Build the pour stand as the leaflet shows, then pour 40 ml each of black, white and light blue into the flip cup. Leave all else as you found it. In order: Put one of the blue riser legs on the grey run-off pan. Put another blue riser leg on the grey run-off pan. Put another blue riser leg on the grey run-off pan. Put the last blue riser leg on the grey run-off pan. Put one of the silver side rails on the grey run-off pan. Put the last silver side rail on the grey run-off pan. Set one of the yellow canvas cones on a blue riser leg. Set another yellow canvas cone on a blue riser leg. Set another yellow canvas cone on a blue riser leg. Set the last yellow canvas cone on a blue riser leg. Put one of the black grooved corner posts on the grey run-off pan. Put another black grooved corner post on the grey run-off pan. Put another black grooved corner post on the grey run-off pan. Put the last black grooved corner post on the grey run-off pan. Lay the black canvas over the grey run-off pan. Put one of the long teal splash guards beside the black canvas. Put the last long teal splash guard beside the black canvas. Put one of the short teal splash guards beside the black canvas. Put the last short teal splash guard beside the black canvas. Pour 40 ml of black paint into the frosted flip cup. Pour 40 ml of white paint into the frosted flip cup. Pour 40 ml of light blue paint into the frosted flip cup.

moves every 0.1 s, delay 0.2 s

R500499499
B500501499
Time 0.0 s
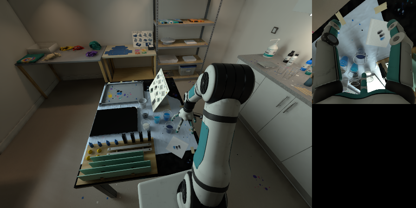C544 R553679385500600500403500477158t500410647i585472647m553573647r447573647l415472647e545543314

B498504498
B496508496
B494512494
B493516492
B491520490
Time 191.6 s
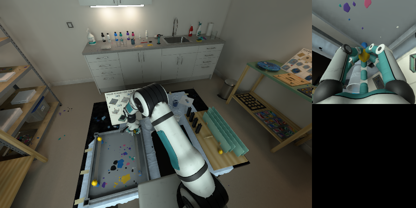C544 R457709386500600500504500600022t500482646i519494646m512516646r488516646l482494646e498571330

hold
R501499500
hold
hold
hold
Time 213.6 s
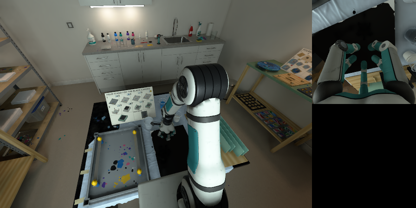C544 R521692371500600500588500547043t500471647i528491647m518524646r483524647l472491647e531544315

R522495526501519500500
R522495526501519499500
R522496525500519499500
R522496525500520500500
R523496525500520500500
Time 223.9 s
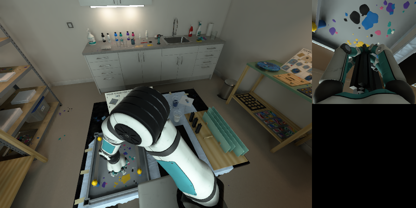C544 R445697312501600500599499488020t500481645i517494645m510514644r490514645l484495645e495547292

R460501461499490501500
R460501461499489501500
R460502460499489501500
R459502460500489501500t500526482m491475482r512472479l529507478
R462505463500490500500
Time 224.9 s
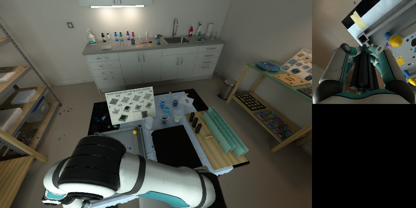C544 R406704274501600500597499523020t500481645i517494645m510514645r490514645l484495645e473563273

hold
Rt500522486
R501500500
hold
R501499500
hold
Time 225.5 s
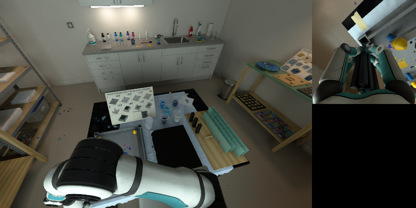C544 R406707274500600500597500522021t500481645i517494645m511514645r489515645l484494645e471565272

hold
hold
hold
R502499501
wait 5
R501500501
R499501501
R497501501t500523485i476506485m498483492r504479489l521503488
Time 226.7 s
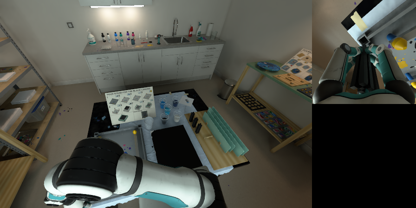C544 R406707274500600500597500522021t500481645i517494645m511514645r489515645l484494645e471565273

R497501502
R498502502500500501500
R498502502
R497501502
R497501502499500501500
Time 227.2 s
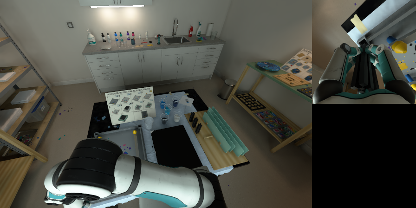C544 R405708275499600500597501523021t500481645i517494645m511514645r489515645l484494645e470566273

R497501501
R497501501500501501500
R498502501
R500504501
R501504501
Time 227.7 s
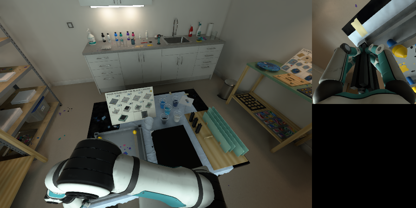C544 R402709276498600499598502522021t500481645i517494645m511514645r489515645l484494645e469568274

R501504500
R501504500m499482491r505479488
R501505500
R501505500
R501505500
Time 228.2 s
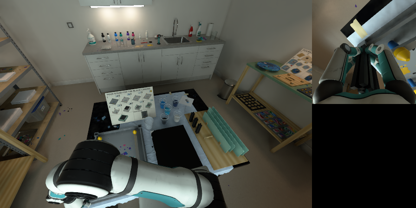C544 R402712276498600499598502522021t500481645i517494645m511514645r489515645l484494645e468569274

R501504500
R501504500
R501504500
R501504500
R501504500t499524484i475506483m498481490r505478487l522504486
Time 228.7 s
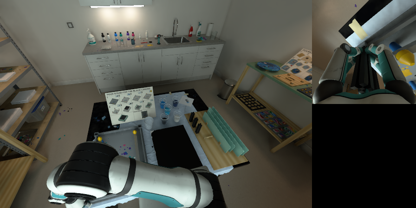C544 R402715276498600499598502522021t500481645i517494645m511514645r489515645l484494645e467571274

R501499500t499526482i471507479m495478487r508475483l526505482
Rt499525483m495477487r508474483l527505482
Rt499525483i470508478
Rt499525483
hold
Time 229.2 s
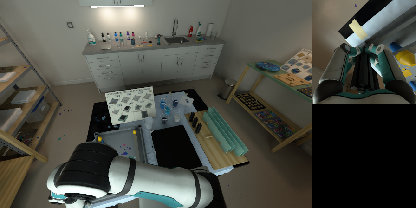C544 R402715276498600499598502522020t500481645i517494645m510514645r489514645l484494645e466572274

hold
Rt500517489i479505487m494487492r508484490l518504489
Rt500504498i495501498m499496499r501496498l505501498
Rt500499500i501500500m501500500r499500500l499500500
Rm501500500r499500500
Rt500500499m501500499
Rt500500499i500500499m501500499r499500499l500500499
Rt500498500i501499500m502501500r498501500l498499500
Ri502499500m502502500r498502500l498499500
R501496500t500499500
R501485500
R501472500t500498501i503499501m502503501r498503501l496499501
R501463500t500494501i506499501m504506501r496506501l493498501
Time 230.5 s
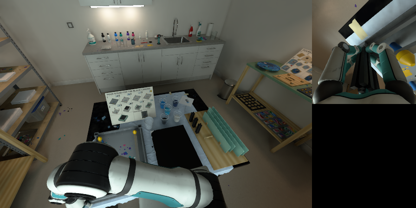C544 R402715276498600499598502522029t500477646i521492646m513517645r487518645l480493645e467571274

R503459500i506499501l493498501
R505453503500501500500t500496500m503504501
R512453509500503500500
R525466521500506500500t500499500i501500500
R537483530500508499500l499500500
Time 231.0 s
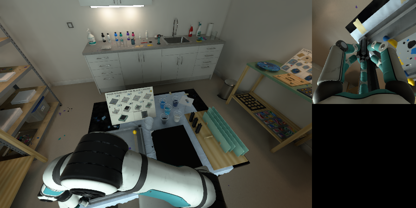C544 R403696277498600500598502521041t500471646i527491647m517523646r483523646l473491646e476560274

R543493535500510499500
R544497535500511499500
R544498535500511500500
R543498535500510500500
R544498535500510499500
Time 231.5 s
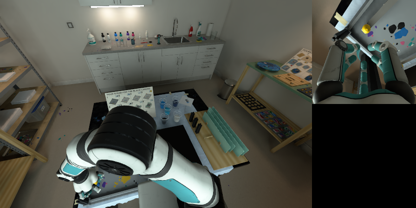C544 R421686291498600500600502506043t500470646i528491647m517524646r483524646l472491646e490548280

R544498535501511499500
R544498535501511499500
R543498535501510499500
R544498535500510499500
R544497535500511500500
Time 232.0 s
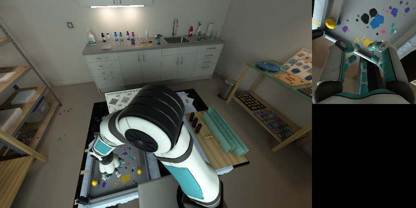C544 R443686310498600500599502486043t500470646i528491647m517524646r483524646l472491646e502542287

R544497536501511500500
R543498535501510499500
R543498535501510499500
R544498535500511499500
R544498535500511499500
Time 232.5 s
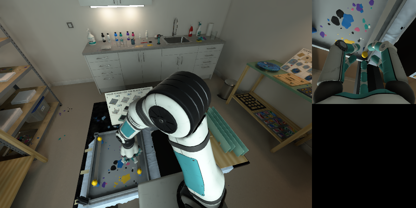C544 R466685329498600500595502467043t500470646i528491647m517524646r483524646l472491646e513538293

R544498535501510499500
R544497536501510499500
R543497536501511499500
R543498536501511499500
R544498535500510499500
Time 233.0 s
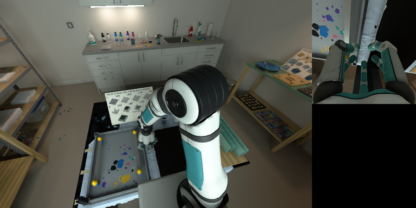C544 R489684348498600500586501450043t500470646i528491647m517524646r483524646l472491646e522538299

R544498536500510499500
R544498536501511499500
R543498536501511499500
R544497535500510499500
R544497536500510499500
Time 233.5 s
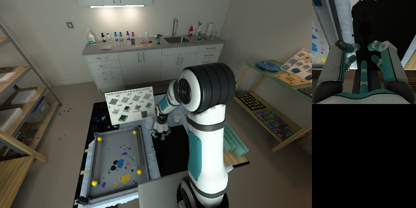C544 R512683367499600500575501434043t500470646i528491647m517524646r483524646l472491646e530540307

R544498536501511499500
R544498535501511499500
R543498535500510499500
R543497535500510500500
R543498535501511500500
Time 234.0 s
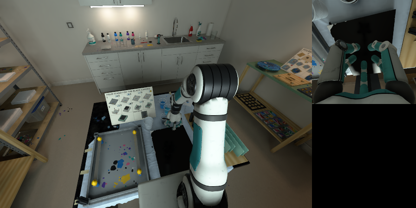C544 R532683384499600500562500421043t500470646i528491647m517524646r483524646l472491646e538545317

R544498535501511499500
R544498534500510499500
R543497534500510499500
R543497535501510499500
R543498535501511500500
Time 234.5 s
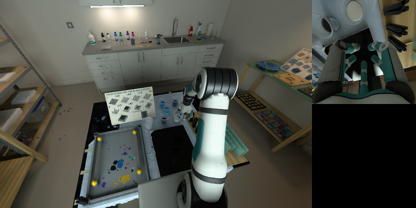C544 R557682405500600500544500410043t500470646i528491647m517524646r483524646l472491646e548553328

R541501533500510500500
R536508528500509499500
R527514521501507499500
R514516511
R504513502
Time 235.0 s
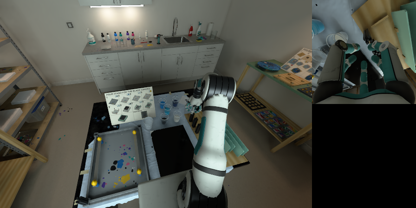C544 R579683423500600499526499404043t500470646i528491647m517524646r483524646l472491646e557567339

R499508499
hold
R499501499500500500500
hold
hold
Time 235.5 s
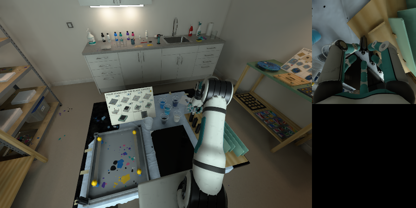C544 R582689426500600500523500403043t500470646i528491647m517524646r483524646l472491646e559572342

hold
hold
hold
R499499498
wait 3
R499508498
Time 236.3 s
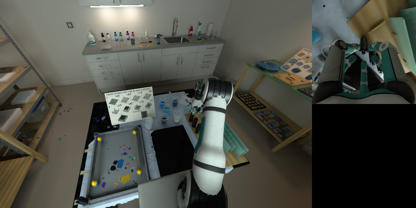C544 R582689426500600500523500403043t500470646i528491647m517524646r483524646l472491646e559572342

R499518498
R499525498
R499524499
R499519499
R500512499
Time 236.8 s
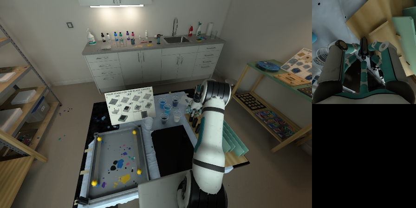C544 R582697425500600500523500403043t500470646i528491647m517524646r483524646l472491646e560576344

R500505499
R500501499
hold
Rt500501500i498501500m499499500r501499500l501501500
Rt500505500i494502500m497496500r503496500l505502500
Rt500508500i491503500m495493500r505493500l508503500
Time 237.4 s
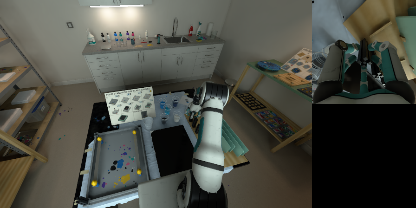C544 R581702425500600500523500403043t500470646i528491647m517524646r483524646l472491646e560579346

Rt500510500i490503500m494491500r506492500l510503500
Rt500510500i494502499m497496500l510503500
Rt500505500i494502499m497495500r503496500l505501500
Rt500504498i492502497m496494497r504494497l506502497
Rt500513491i479506487m487482487r512482487l518506488
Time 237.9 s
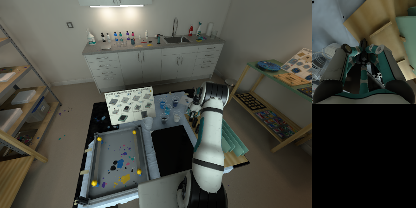C544 R581702425500600500523500403025t500481647i519494647m512517647r488517648l482494647e560579346

Rt500519487i472509480m483476480r517476480l526508481
Ri473508481m485478482r515478482l524508483
Rt500520487i471509479m485476481r516477481l526508481
Rt500521487r516476481l527508481
hold
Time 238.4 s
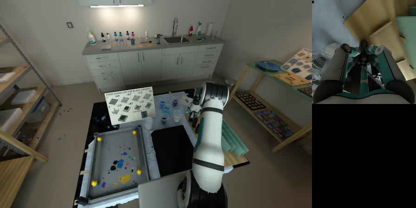C544 R581702425500600500523500403020t500482646i517495646m509515645r490515645l483495646e560579346

R500496499i470508479m485475481
R500483499
R500468499
R497454499501498500500
R491450497500496500500
R476458495500491500500m486475481r514475481l527507481
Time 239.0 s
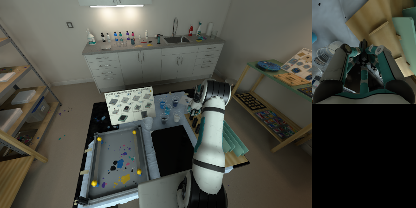C544 R581693425500600500524500403020t500482646i517495646m509515646r490515645l483495646e560575344

R461473493499485500500t500523485i467509475m485473477r516473478l530508477
R453486492499482500500t500524484i466509473m484471476r517472477l531509476
R451493491500481500500
R451496491500481500500r516472477
R452496491500481500500m485472477
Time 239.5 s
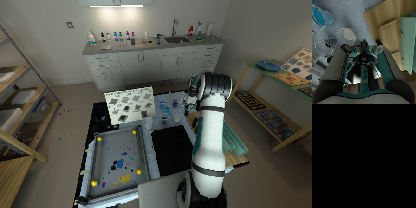C544 R565678423500600500545500411019t500481646i517495646m509514645r491515645l484495645e552563337

R452496491500481501500
R452496491500480501500
R451496491500480500500
R451496492500481500500
R452496491500481501500
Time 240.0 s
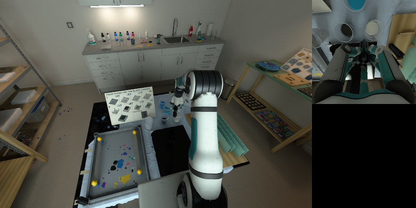C544 R539676418500600500574500433019t500481646i517495646m509514645r491515645l484495645e541558333

R453496491500481501500
R452496491500481500500m486471477r515472478l531508476
R452496491499481500500
R452496491499481501500
R452496492500481501500
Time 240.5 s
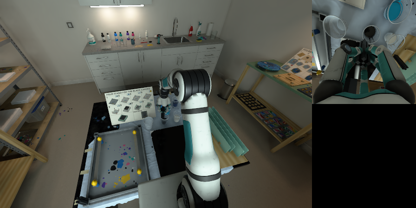C544 R513675414501600500593499463019t500481646i517495646m509514645r491514645l484495645e530556330

R452496492500481501500
R453496491500481500500
R453497491500481500500
R453499491500481501500i465509473m487472478r514472479l531509476
R457512492500482501500
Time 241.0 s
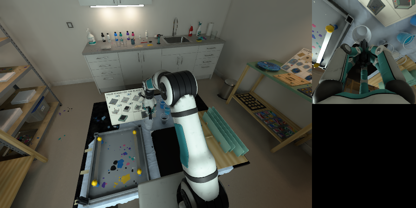C544 R487673409501600500600499498019t500481646i517495646m509514645r491514645l484495645e519557328

R464526493500485501500
R479539496500491501500
R492542498
R500533499
R501520499
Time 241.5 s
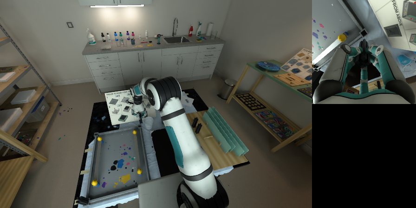C544 R469686406500600500597500523019t500481646i517495646m510514645r490514645l484495645e509564331

R501509499
R501504499t500525483i465508472r513472479
hold
R502500499500499500500
hold
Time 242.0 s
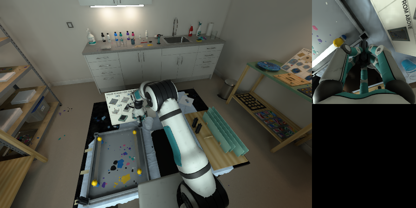C544 R468694406500600500597500523019t500481646i517495646m510514645r490514645l484495645e507569334

Rm488472479
hold
hold
Rt500526483r512473480
hold
R502499500
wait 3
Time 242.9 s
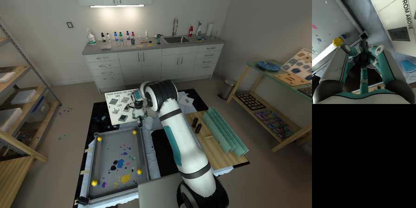C544 R469695406500600500597500523019t500481646i517495646m510514645r490514645l484495645e507569335

hold
Ri464509471m489472479r511473480l532509475
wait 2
R500499500
R498500501500501501500
R497501501
R497502501
R497502501500500501500
R497501502500501501500t500526482m490472480r510473481
R497501502500501501500
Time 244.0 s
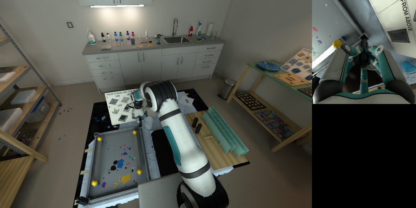C544 R467696407499600500597501523019t500481646i517495646m510514645r490514645l484495645e506571335

R496502501
R498503500500500501500
R500503500
R501503500
R501504500
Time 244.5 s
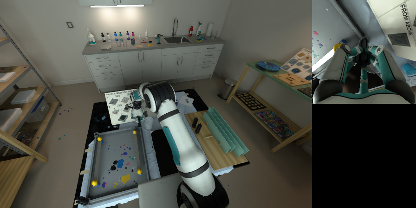C544 R465697408498600499598502522019t500481646i517495646m510514645r490514645l484495645e505573336

R501504499
R501504499
R501504499
R501504499
R501504499
